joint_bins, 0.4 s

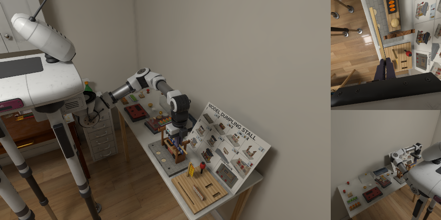R joints -3 112 82 99 68 93 -7, 556 -379 231, 2 -1 -100, 100 -3 2, 5. Torso joints 599. Base. Camera 156 -895 862, 44 70 -56, 85 -53 1

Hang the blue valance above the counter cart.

80 120 118 165 130 124 139 0 128 128 128 128
